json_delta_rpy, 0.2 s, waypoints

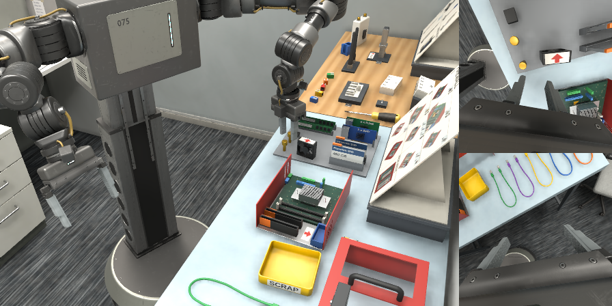R 480 -359 233, 46 9 -88, 20 -98 0, 110. L 402 313 101, 5 2 -100, 100 -2 5, 40. Base. Camera 1223 -523 857, -66 48 -58, 61 79 -3

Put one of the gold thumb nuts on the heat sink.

{"right": {"position": {"x": 0.1, "y": -0.1, "z": -0.2}, "rotation": {"roll": -0.1, "pitch": 0.0, "yaw": 0.0}}, "left": {"position": {"x": -29.0, "y": 15.2, "z": -24.1}, "rotation": {"roll": -1.2, "pitch": 2.8, "yaw": 8.0}, "grip": 0.33}, "base": {"forward": -0.1, "left": 0.0, "turn_left": 0.0}}
